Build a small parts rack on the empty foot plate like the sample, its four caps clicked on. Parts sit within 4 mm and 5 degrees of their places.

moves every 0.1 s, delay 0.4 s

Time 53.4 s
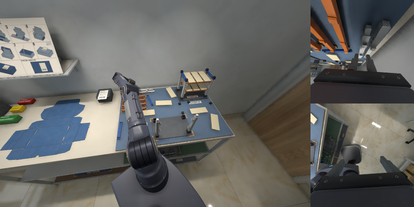C549 R628585234500600500561500421110e571536181 L463666437569571517479497598023e461606362 E553549

hold
hold
hold
L501506499
L503513500501500500500
L504515500
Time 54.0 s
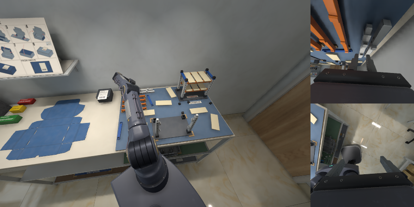C549 R628585234500600500561500421110e571536181 L463666437569571517479497598023e462605362 E553549

L504512500
L504510499
L504509499
L503508500
L502508500
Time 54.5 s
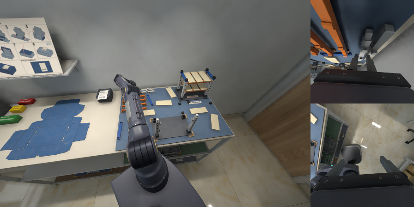C549 R628585234500600500561500421110e571536181 L465671438569571518479496598023e462608362 E553549

L501505499
hold
hold
L500498499500500500477
hold
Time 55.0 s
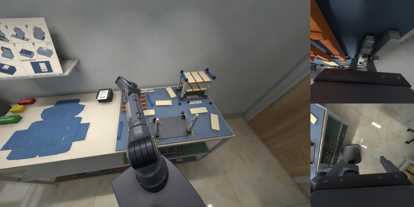C549 R628585234500600500561500421110e571536181 L466676438569571518479496598023e463611362 E553549

hold
hold
hold
hold
hold
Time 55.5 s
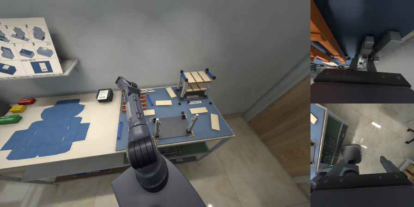C549 R628585234500600500561500421110e571536181 L466676438569571518479496598023e463611363 E553549

hold
L500489498
L501480498
L504478496
L509484491501501501500
L518485484504504501500e527464500
L527482477507508502500e534456497
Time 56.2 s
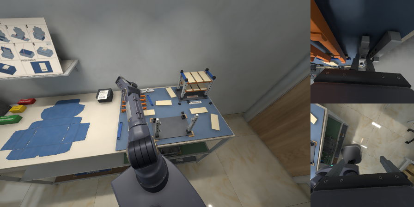C549 R628585234500600500561500421110e571536181 L466674438569571518479496598017e464608362 E553549

L533481472513514503500e534452492
L533482470517519504500e530456488
L531484471520523505500e523462487
L528486474522525505500
L526487477522525505500
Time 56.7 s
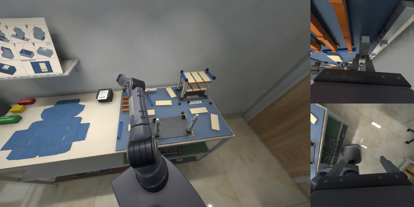C549 R628586234500600500561500421110e571536181 L475665431568571518486488598017e477588361 E553549

L526487477522525505500
L527486476523525505500
L526487476523525505500
L526487477523525505500
L526487477523525505500
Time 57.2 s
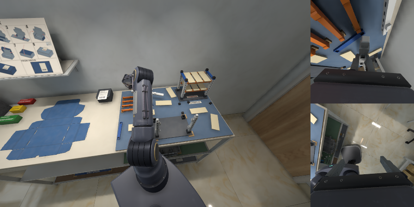C549 R628586234500600500561500421110e570536181 L490658418569571516527454585017e485571354 E553549

L526487477523525505500e506478481
L526487477523525505500
L526487477522525504500
L526487477522525504500
L525487477523524504500
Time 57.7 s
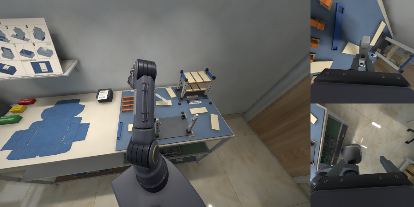C549 R628586234500600500561500421110e570536181 L503652407569571515561432541017e488558344 E553549

L526487477523525504500
L526487477523525504500
L525488478522524504500
L526487477523525503500
L525487477522525503500
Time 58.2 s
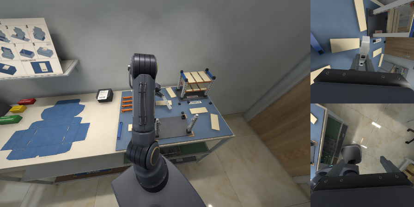C549 R628586234500600500561500421110e570536181 L517646396569571514572433483017e488548333 E553549

L525487477523524503500
L525488477523524504500
L527488477522524504500
L529487475522524503500
L534485470521523502500
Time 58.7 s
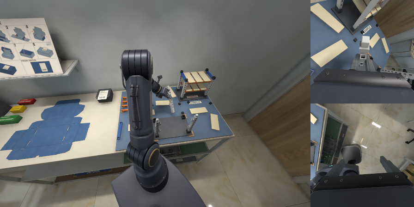C549 R628586234500600500561500421110e570536181 L530640385570571511556456430017e484542323 E553549

L538484466519520502500
L535488469512513502500
L528494475506506501500
L515503486
L505510494
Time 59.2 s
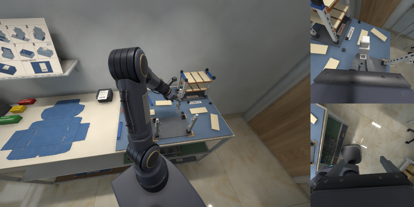C549 R628586234500600500561500421110e570536181 L546634372570571510523492403017e479538315 E553549

L499509499
hold
hold
hold
hold
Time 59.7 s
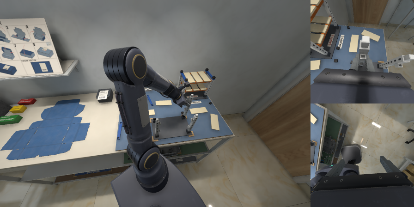C549 R628586234500600500561500421110e570536182 L556635364570571510514500401017e480538315 E553549

L499499500
hold
L499500500
hold
L499499500
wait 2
L498502500501501500500
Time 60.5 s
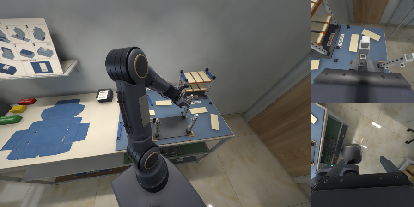C549 R628586234500600500561500421110e570536182 L556635364570571510514500401017e481538315 E553549

L497504500
L497506500500501499500
L498506500
L499507499
L499508499
L499510499
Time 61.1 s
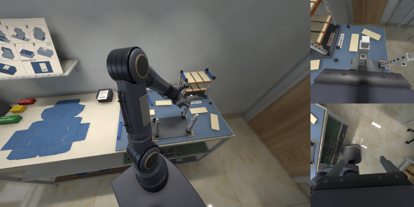C549 R628586234500600500561500421110e570536182 L555637364570571510514501401017e481538316 E553549

L499511500
L499511500
L499509499e508503505
L499507499
L499504499
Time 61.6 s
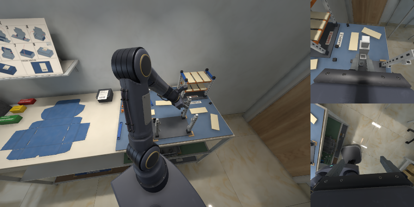C549 R628586234500600500561500421110e570536182 L555641364570570510513500401017e484540320 E553549

L499502500
hold
hold
L499500500500500500513
hold
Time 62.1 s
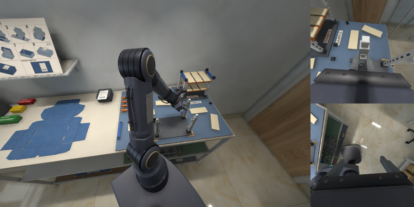C549 R628586234500600500561500421110e570536182 L555645364570570510513500401017e486541322 E553549

hold
hold
hold
hold
hold
hold
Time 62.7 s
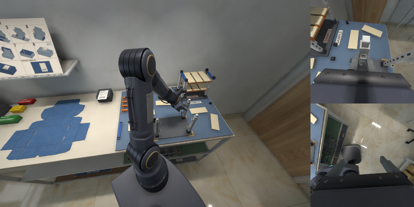C549 R628586234500600500561500421110e570536182 L555645365570570509513500401028e486541322 E553549

L491489497
L482478495
L477472495501500500500
L478472496
L486472498
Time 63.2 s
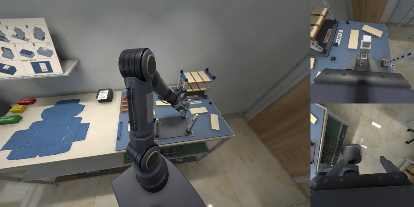C549 R628586234500600500561500421110e570536181 L554644364570571509513500401030e485540320 E553549

L494471499
L499467499
L500461499
L499464499
L499473500
